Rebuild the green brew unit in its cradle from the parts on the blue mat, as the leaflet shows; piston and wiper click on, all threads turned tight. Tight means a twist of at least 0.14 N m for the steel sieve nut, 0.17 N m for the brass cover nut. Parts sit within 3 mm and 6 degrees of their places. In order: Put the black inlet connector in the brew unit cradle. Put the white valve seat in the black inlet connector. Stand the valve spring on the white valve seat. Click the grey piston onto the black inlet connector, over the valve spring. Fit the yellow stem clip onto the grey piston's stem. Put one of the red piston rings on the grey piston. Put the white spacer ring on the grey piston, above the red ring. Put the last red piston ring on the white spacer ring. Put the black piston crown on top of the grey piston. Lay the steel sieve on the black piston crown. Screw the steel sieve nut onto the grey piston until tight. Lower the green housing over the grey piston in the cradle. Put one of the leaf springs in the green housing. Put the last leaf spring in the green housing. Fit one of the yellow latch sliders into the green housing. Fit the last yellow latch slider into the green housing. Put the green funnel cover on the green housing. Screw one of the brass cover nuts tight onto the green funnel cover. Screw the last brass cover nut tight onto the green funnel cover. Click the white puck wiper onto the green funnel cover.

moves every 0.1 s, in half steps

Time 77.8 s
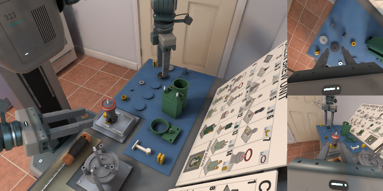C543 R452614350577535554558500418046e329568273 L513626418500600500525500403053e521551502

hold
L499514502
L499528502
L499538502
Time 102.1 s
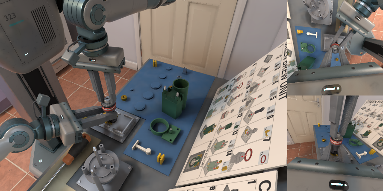C543 R469621361577534555558500419029e350590274 L467607360500600500402500520027e511550432

L499498504500372500500
L499498502500364500500
L499498502500360500500
L499498502500360500500
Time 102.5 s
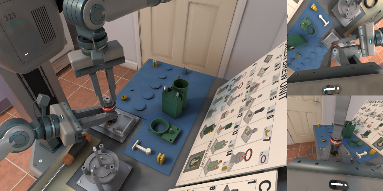C543 R469621361577534555558500419029e350590274 L467607360500600500415500448027e511547432

L499498504500360500500e498480501
L499498504500360500500
L499498504498360499500
L499498502498360499500
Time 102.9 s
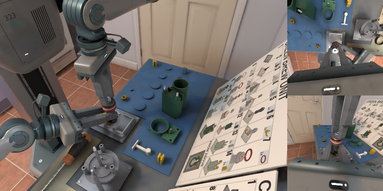C543 R469621361577534555558500419029e350590274 L467607360500600500479500402027e510544432

L499498502498360501500
L499498502499360502500e497476503
L499498502499360502500
L499498504500360500500
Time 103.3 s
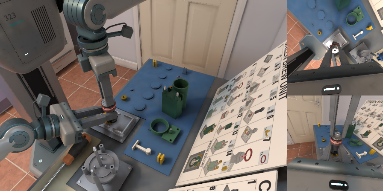C543 R469621361577534555558500419029e350590274 L467607360500600500548500412027e510540433

L497498503500360500500
L499498504498360499500
L499498502498360499500
L499498502498360499500
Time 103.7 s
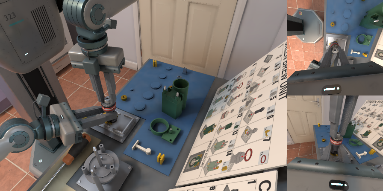C543 R469621361577534555558500419029e350590274 L467607360500600500599500483027e509536433

L499498504500358500500e491468502
L498498501500358500500
L499498504500360500500
L499498502500360500500
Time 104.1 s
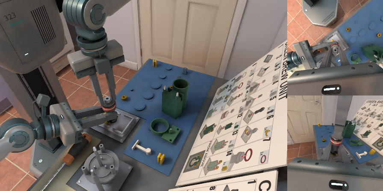C543 R469621361577534555558500419029e350590274 L466607360500600500580500560027e507530433

L501498504498360499500
L499498502498360499500
L499498504498360499500e485460502
L499496502500360500500
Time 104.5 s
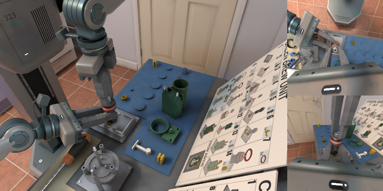C543 R469621361577534555558500419029e350590274 L467607360500600500522500598027e505524434

L499496502499360502500
L499498502499380502500
L499498504500422500500
hold
